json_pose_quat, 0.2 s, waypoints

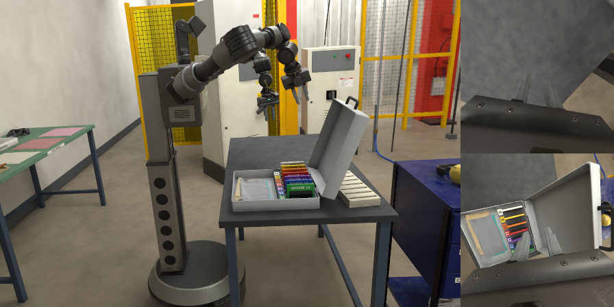R 572 -240 405, 31 21 -93, 95 0 31, 31. L 460 159 242, 8 1 -100, -96 -26 -8, 28. Base. Camera 341 -1725 662, -6 95 -31, 100 4 -6
{"right": {"position": [0.572, -0.240, 0.405], "rotation": [0.038, 0.683, 0.705, 0.186], "gripper": 0.031}, "left": {"position": [0.460, 0.159, 0.242], "rotation": [0.027, -0.793, 0.608, -0.031], "gripper": 0.028}, "base": [0.000, 0.000, 0.000]}

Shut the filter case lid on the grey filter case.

{"right": {"position": [0.598, -0.249, 0.411], "rotation": [0.035, 0.683, 0.707, 0.182]}, "left": {"position": [0.461, 0.159, 0.242], "rotation": [0.024, -0.794, 0.607, -0.032]}, "base": [0.000, 0.000, 0.001]}
